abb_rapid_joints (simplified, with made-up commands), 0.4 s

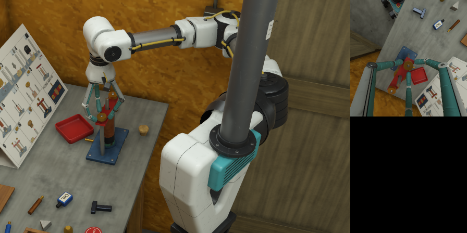R joints 78 48 -83 115 81 -91 37, 530 -184 1010, 0 0 -100, 87 49 0, 38, tips 0 -26 200, 22 13 199, -22 13 199. Torso joints 466. Base. Camera -365 636 2078, 45 -60 -66, -76 -65 8
MoveAbsJ [77.8,48.2,-83.1,115.4,81.4,-91.4,37.2], v10, fine, tool0;
g_MoveTo 38.1;
Set_thumb [0.0,-25.6,199.5];
Set_index [22.3,12.6,199.1];
Set_middle [-21.6,13.0,199.0];
Set_torso [466.0];
Set_base [0.0,0.0,0.0];

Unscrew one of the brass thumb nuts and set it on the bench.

MoveAbsJ [75.0,47.9,-80.8,115.3,79.8,-92.4,94.1], v30, fine, tool0;
g_MoveTo 38.2;
Set_thumb [0.0,-25.4,198.8];
Set_index [21.7,12.3,198.7];
Set_middle [-22.1,13.1,198.8];
Set_torso [467.8];
Set_base [0.0,0.1,0.0];
